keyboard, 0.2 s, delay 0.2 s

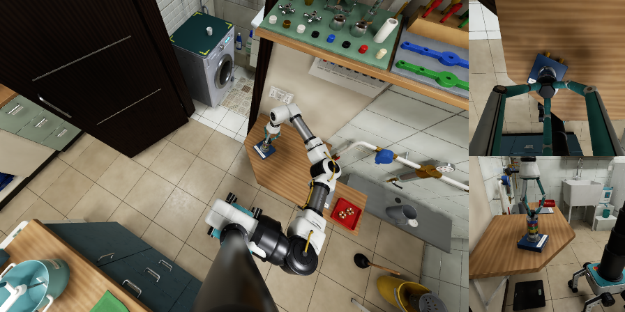R 231 1001 508, 0 100 0, 49 0 -87, 28, tips 0 -20 199, 19 9 199, -16 11 199. Base. Camera 1964, 0 93 36, 100 0 0

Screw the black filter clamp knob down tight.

> e9 z46 thumb 0 5 -4 index -7 -3 -7 middle 6 -3 -8
